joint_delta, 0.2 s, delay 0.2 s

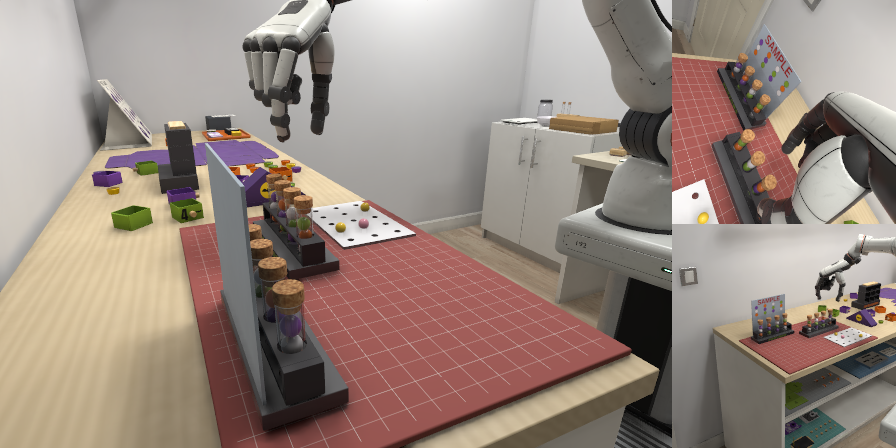R joints 34 28 67 13 79 -93, 689 -266 201, 3 1 -100, 89 45 3, 45, tips 21 21 176, 21 112 178, 9 62 105, -14 58 89, -31 56 80. Torso joints 427. Camera 1007 302 277, -52 -78 -35, -83 56 -2

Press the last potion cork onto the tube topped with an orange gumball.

R510419574490521492501t500500500i500500500m500500500r500499503l501500503
